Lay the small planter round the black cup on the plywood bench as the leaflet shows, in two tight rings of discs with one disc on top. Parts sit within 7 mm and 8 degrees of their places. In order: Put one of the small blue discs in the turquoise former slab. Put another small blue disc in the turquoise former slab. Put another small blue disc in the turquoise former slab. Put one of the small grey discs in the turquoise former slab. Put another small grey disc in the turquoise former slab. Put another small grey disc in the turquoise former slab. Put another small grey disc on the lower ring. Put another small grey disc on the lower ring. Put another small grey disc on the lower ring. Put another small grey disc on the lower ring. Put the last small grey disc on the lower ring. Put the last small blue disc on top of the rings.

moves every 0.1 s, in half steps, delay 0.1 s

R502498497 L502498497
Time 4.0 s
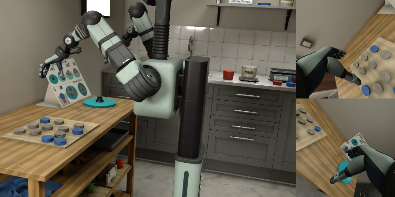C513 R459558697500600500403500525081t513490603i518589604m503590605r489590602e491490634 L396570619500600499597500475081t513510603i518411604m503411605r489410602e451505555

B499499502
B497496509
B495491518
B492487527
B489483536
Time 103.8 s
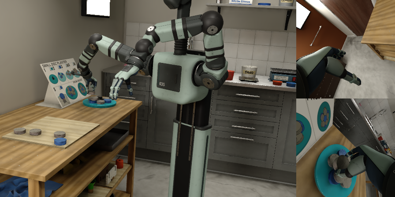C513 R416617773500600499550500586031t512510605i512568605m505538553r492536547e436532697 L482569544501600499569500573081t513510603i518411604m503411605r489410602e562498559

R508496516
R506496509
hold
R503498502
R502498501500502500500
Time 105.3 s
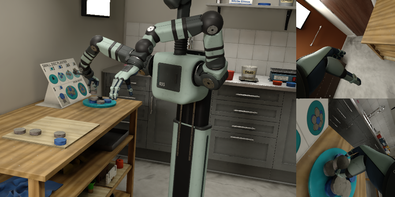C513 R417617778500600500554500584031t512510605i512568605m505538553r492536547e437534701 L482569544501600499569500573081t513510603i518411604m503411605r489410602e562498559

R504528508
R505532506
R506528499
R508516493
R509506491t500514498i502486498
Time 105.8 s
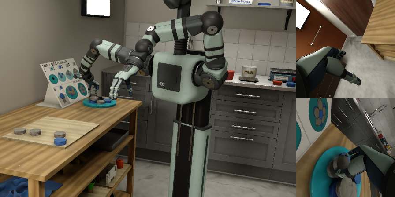C513 R418625779500600500554500584031t512510605i512568605m505538553r492536547e437538703 L482569544501600499569500573081t513510603i518411604m503411605r489410602e562498559

R508502493500498500500t500505500i501495500
Rt500499500i500501500
hold
R503500500i499501500
Rt500499500
Rt500497500i500503500
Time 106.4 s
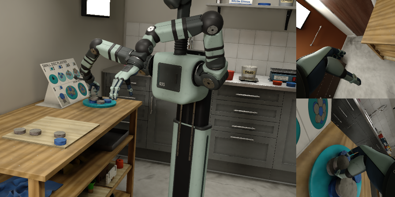C513 R419626778500600500553500585034t512508605i512570605m505538553r492536547e436538703 L482569544501600499569500573081t513510603i518411604m503411605r489410602e562498559

R503496500t500496500i500504500
R503486500t500497500i500503500m500500501r500500501
R502474497i500502500m500499504r500499504
R502462484500498500500t501496500i501505500m500500505r500499504e497476473
R500456466500494500500i501504500m500500505r500499505e496466458
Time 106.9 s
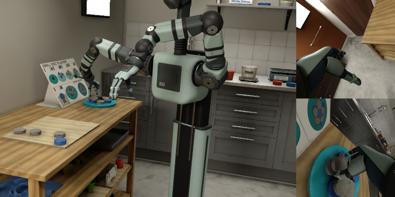C513 R419622777500600500553500585039t512504605i512574606m505537555r492535549e437536702 L482569544501600499569500573081t513510603i518411604m503411605r489410602e562498559

R499466437500490500500m500500505r500499504e495460439
R498480414499486502500t500499500m500499504r500499504e495462425
R497490402500484500500e499466420
R495498398500482500500e504470416
R495502398500482500500m500500501
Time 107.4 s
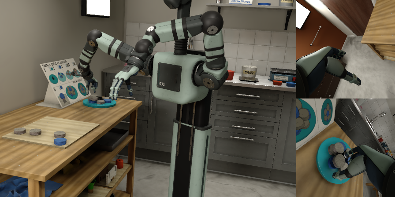C513 R417616753500600500540500591044t513501605i513578606m505537562r492534555e436524679 L482569544501600499569500573081t513510603i518411604m503411605r489410602e562498559

R497502399500482500500
R495502398500482500500
R495502398500482500500
R495502398500484500500
R495502398500484500500
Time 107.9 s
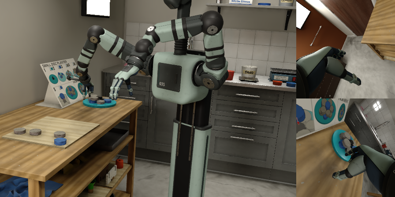C513 R416618727500600501526500597044t513501605i513578606m505537562r492534555e440520662 L482569544501600499569500573081t513510603i518411604m503411605r489410602e562498559

R495504398498482499500
R497502399498482499500
R495502398500482500500
R495502398500482500500
R495502398500482500500
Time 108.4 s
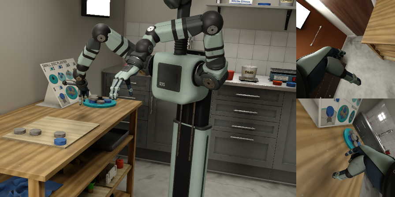C513 R414619698500600500509500600044t513501605i513578606m505537562r492534555e448517644 L482569544501600499569500573081t513510603i518411604m503411605r489410602e562498559

R494504399499482502500e538504444
R493504398499484502500e539508447
R494502396500484500500
R494502396500482500500
R494504399500482500500
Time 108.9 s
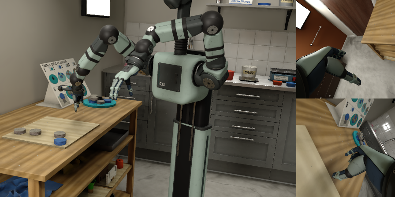C513 R412621668500600501492499600044t513501605i513578606m505537562r492534555e460518629 L482569544501600499569500573081t513510603i518411604m503411605r489410602e562498559

R494504399498482499500
R493504398497482500500
R493504398499482502500
R494504396500482500500
R495502398500482500500e513522479
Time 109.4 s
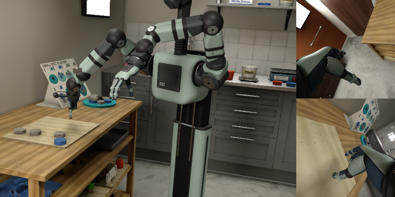C513 R411622639500600500475500597044t513501605i513578606m505537562r492534555e468521620 L482569544501600499569500573081t513510603i518411604m503411605r489410602e562498559

R494504399500482500500e505524484
R491504400500482500500e502530484
R493504401500484500500e506536482
R495502415499486502500e508538479
R497502433499488502500e509534481
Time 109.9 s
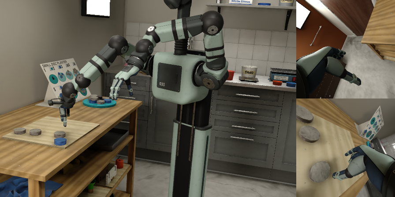C513 R409623611500600501460500592044t513501605i513578606m505537562r492534555e471528615 L482569544501600499569500573081t513510603i518411604m503411605r489410602e562498559

R498500459498492499500e505524489
R499500477498496499500e498516496
R500500490e498510499
R500500497499498502500e500508497
hold
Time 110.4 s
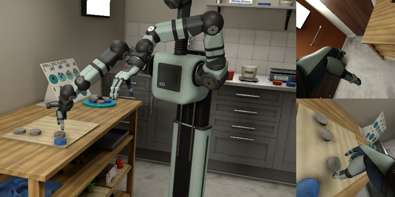C513 R409624602500600500455500589044t513501605i513578606m505537562r492534555e473533612 L482569544501600499569500573081t513510603i518411604m503411605r489410602e562498559

R502498501500500500500
hold
hold
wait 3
R501500506
hold
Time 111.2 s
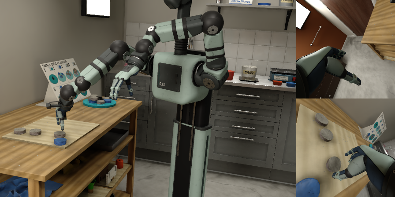C513 R409624602500600500454500589044t513501605i513578606m505537562r492534555e473534612 L482569543501600499569500573081t513510603i518411604m503411605r489410602e562498559

hold
R502498501
hold
R500506500
R498520499
R497532498
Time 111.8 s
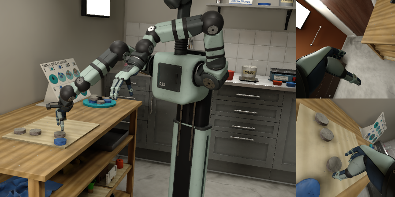C513 R408625602500600500454500589044t513501605i513578606m505537562r492534555e472534612 L482569544500600499569500573081t513510603i518411604m503411605r489410602e562498559

R497536498
R498530499t500502500i500497500
R502518501t500506500i500494500
R503508502t500509500i500491500
Rt500510500i500490500
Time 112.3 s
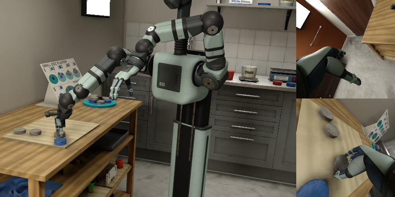C513 R408633601500600500454500589038t513504605i513573606m505537562r492534555e470541611 L482569543501600499569500573081t513510603i518411604m503411605r489410602e562498559

Rt500509500i500490500
Rt500499500i500498500
Rt501506499i501492499m500500498r500500499
Rt501513499i502486498m500500497r500500497
Rt501517498i502484497
R502492501t500519497i501482497m500500497
R502482501t501519497r500500498
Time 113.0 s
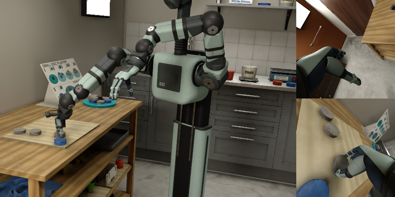C513 R408633601500600500454500589031t513508605i513567605m505537560r492534553e470541611 L482569543501600499569500573081t513510603i518411604m503411605r489410602e562498559

R501464508m500500497r500500498
R503446520500502500500r500500498
R505440541500504500500
R508448567500508500500t501518498m500500498r500500498
R510464589500512500500
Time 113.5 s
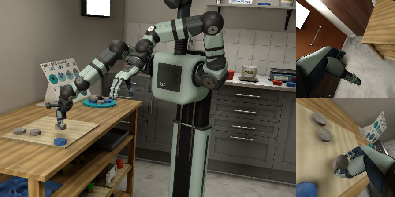C513 R408623606500600500456500590031t513509604i512567605m506537556r492534550e472531613 L482569543501600499569500573081t513510603i518411604m503411605r489410602e562498559

R511480600500512500500
R512490605500512500500m500500498r500501499
R514496607501512498500
R514498607501514498500e484480523
R515498605500514500500m500501499r499501499
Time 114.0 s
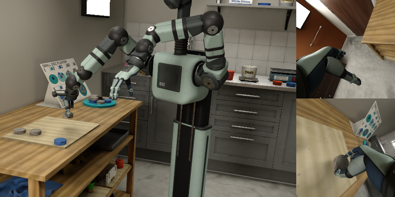C513 R410618633500600500466500594031t513509604i512567605m506537554r492535548e470518621 L482569544501600499569500573081t513510603i518411604m503411605r489410602e562498559

R517498606500512500500
R519500606500512500500
R519500603500514500500
R519498603500514500500
R521498604500512500500
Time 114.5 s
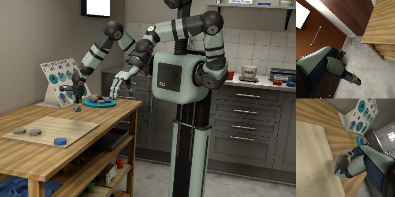C513 R414618665500600499480501598031t513509604i512567605m506538553r491536547e462512632 L482569544501600499569500573081t513510603i518411604m503411605r489410602e562498559

R522498605502512501500
R523498604503512500500
R523498601501512498500
R525498602500514500500
R525500602500514500500
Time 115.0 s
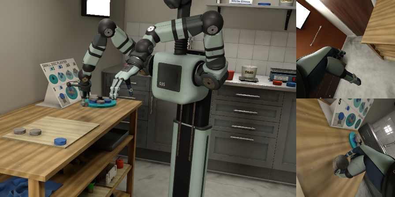C513 R419618691501600500490500600031t513509604i512567605m506538553r491536547e455511642 L482569544501600499569500573081t513510603i518411604m503411605r489410602e562498559

R527500602500514500500
R527498602500512500500
R527498602500512500500e472510559
R529498600500514500500
R530498598502514501500
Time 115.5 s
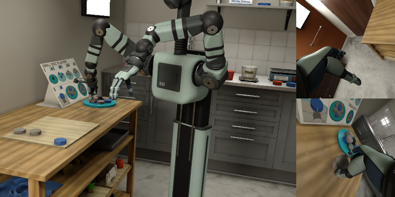C513 R425618720501600500503500600031t513509604i512567605m506538553r491536547e446512659 L482569544501600499569500573081t513510603i518411604m503411605r489410602e562498559

R530498598502512501500t500519498r500501499
R530500598500512500500
R530500598500512500500
R530498588500512500500
R526498573499510502500
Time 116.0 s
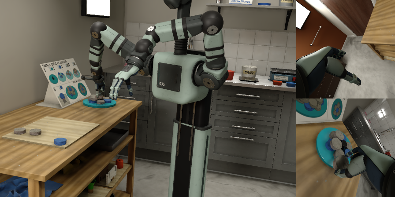C513 R433618748501600500515500599031t512509605i512567605m506538553r491536546e441516679 L482569544501600499569500573081t513510603i518411604m503411605r489410602e562498559

R520498554502506501500
R514498532502504501500
R508496516
R504496508
hold
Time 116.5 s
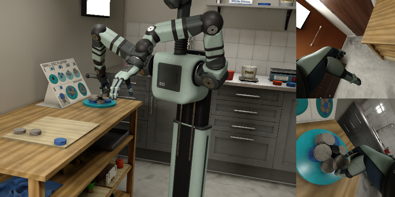C513 R437618762500600500521500598031t512509605i512567605m506538553r491536546e440518689 L482569544501600499569500573081t513510603i518411604m503411605r489410602e562498559

R504498501
R504498501
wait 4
R504498498
hold
hold
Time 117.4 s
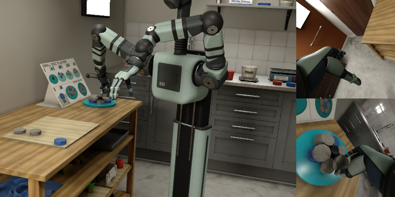C513 R437618762500600500521500598031t512509605i512567605m506538553r491536546e440518689 L482569544501600499569500573081t513510603i518411604m503411605r489410602e562498559

hold
R504512501500502500500
R505528504
R502530504
R498526503
R498516503
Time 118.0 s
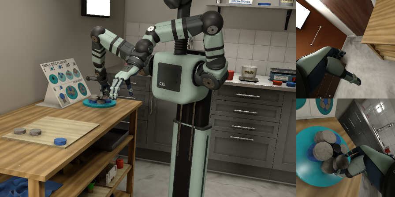C513 R437623762500600500522500598031t512509605i512567605m506538553r491536546e439522691 L482569544501600499569500573081t513510603i518411604m503411605r489410602e562498559

R496506505t501514498i502486498
R496500505t500505500i500495500
R499500502t500499500i500501500
hold
Ri500501500
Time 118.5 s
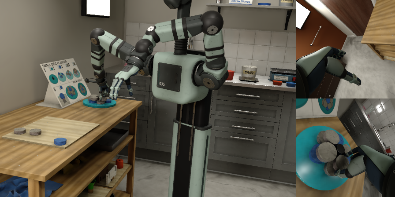C513 R436625763500600500522500598033t512508605i512568605m506538553r491536546e438524693 L482569544501600499569500573081t513510603i518411604m503411605r489410602e562498559

Rt500499500
Rt500497500i500503500
Rt500495500i500504500
R503488500t500497500m500500501r500500501
R502476497i500503500m500499504r500499504
R496462485500498500500t500497500i500505500m500500505
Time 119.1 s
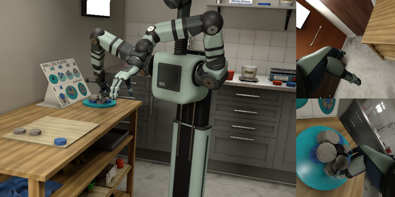C513 R436625763500600500522500598040t512503605i512573605m506538553r491536547e439523692 L482569544501600499569500573081t513510603i518411604m503411605r489410602e562498559

R492456467500494500500m500500505r500499504
R482466440500490500500m500500505r500499504
R473482418500486500500m500499504r501499504
R467492406500482500500t501500500m500499503r501499504
R465500405500482500500
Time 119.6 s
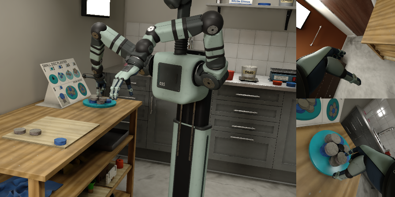C513 R430616748500600500513500599045t512500605i512578605m506537561r492534554e442514676 L482569544501600499569500573081t513510603i518411604m503411605r489410602e562498559

R466504404500482500500
R468502405500482500500
R467502402500482500500
R467504402500484500500
R465504402499484502500
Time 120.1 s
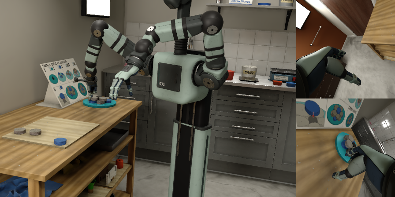C513 R421617723500600500497500600044t513500605i512578605m505536562r492534556e445513661 L482569544501600499569500573081t513510603i518411604m503411605r489410602e562498559

R463504404499482502500
R463504404500482500500
R466502404500482500500
R466502404500482500500e524512443
R466504401500482500500e523516448
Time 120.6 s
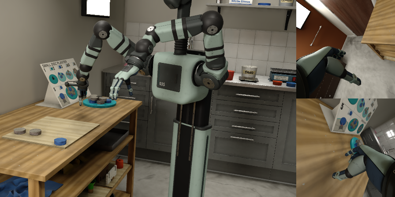C513 R411619695500600500480500598044t513500605i512578605m505536562r492534556e450514645 L482569544501600499569500573081t513510603i518411604m503411605r489410602e562498559

R464504400499482502500e521516454
R463504404499482502500e519518460
R465504405500482500500e517520463
R465504402500482500500e517522463
R465502402499482502500
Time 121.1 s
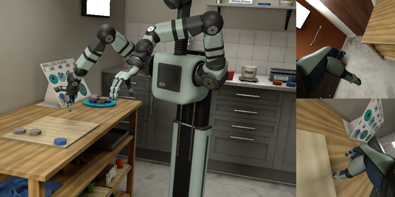C513 R401621667500600501464500593044t513500605i512578605m505536562r492534556e457518632 L482569544501600499569500573081t513510603i518411604m503411605r489410602e562498559

R465504402500484500500
R465504402500484500500
R465504402497482500500
R465504402497482500500
R463504404500482500500
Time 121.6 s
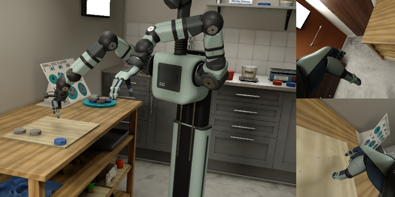C513 R391622639500600500449500586044t513500605i512578605m505536562r492534556e459526624 L482569544501600499569500573081t513510603i518411604m503411605r489410602e562498559

R465504405500482500500
R467504406499482502500
R472504420499486502500
R477502436499488502500
R485500459499492502500
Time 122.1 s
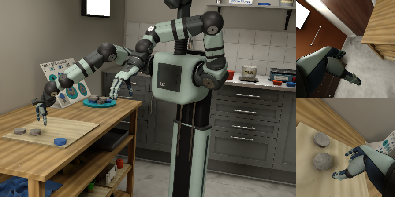C513 R382624613500600500436500576044t513500605i512578605m505536562r492534556e458539619 L482569543501600499569500573081t513510603i518411604m503411605r489410602e562498559

R492500477500496500500
R497498490500498500500
R500498497
hold
R502498501
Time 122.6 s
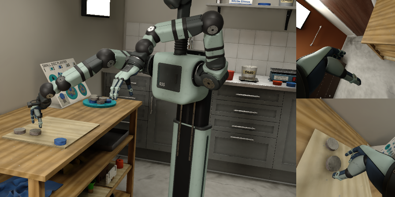C513 R380624606500600500432500574044t513500605i512578605m505536562r492534556e457544619 L482569544501600499569500573081t513510603i518411604m503411605r489410602e562498559

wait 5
R502498504
hold
hold
hold
R500512497
R496526495
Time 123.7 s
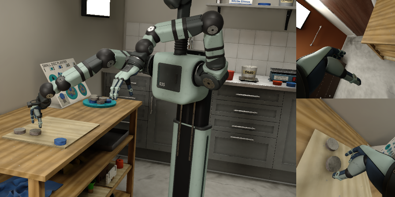C513 R379625607500600500432500574044t513500605i512578605m505536562r492534556e457544619 L482569544501600499569500573081t513510603i518411604m503411605r489410602e562498559

R497534498
R498532499t500501500i501499500
R502522501t500504500i501496500
R504512501t500508500i500492500
Rt500510500i500490500
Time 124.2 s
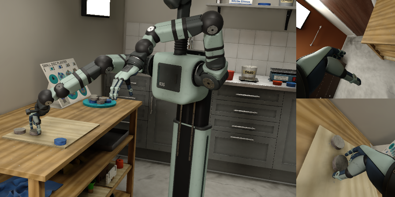C513 R378633605500600500432500574041t513503605i513575605m505536562r492534556e455553619 L482569544501600499569500573081t513510603i518411604m503411605r489410602e562498559

Rt500510500i500489500
R502498501t500504500i500501500
Ri500495500r500500499
Rt501510499i501488498m500500498r500500497
Rt501515498i502481497m500500497
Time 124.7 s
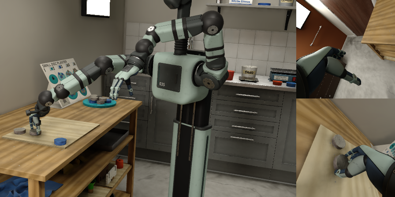C513 R378633605500600500432500574031t513509605i513569605m506536562r492534554e455553620 L482569544501600499569500573081t513510603i518411604m503411605r489410602e562498559

Ri502483498
R503496502t501519497i502482497m500500497r500500498
R503486502i501482497r500500498
R505472504m500500497r500500498
R508452513t501518498r500500498
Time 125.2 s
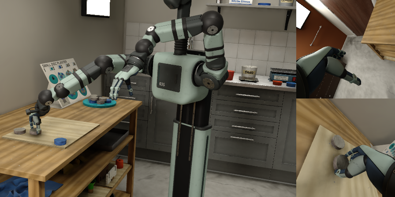C513 R378632605500600500432500574030t513509604i513568605m506536557r492534551e455552619 L482569544501600499569500573081t513510603i518411604m503411605r489410602e562498559

R510438527
R518440553m500500498r500500498
R528454577e524424505
R532472592
R533486601m500501498r499501499
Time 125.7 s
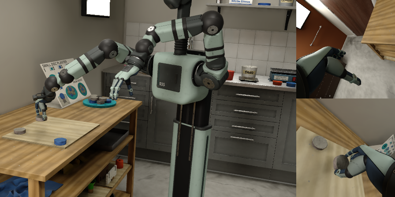C513 R383618622500600500432500574031t513509605i512568605m506536554r492534549e461530620 L482569544501600499569500573081t513510603i518411604m503411605r489410602e562498559

R533494604
R533498604
R535500602r500501499
R535498602501502498500
R533498604
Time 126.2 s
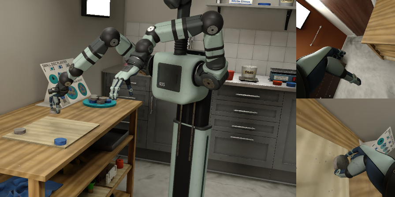C513 R391618647500600500433500574031t513509605i512568605m506537553r491535547e461520625 L482569544501600499569500573081t513510603i518411604m503411605r489410602e562498559

R533498601
R533498601
R533498601500502500500e479490532
R533498601e476492537
R534500599e473492544
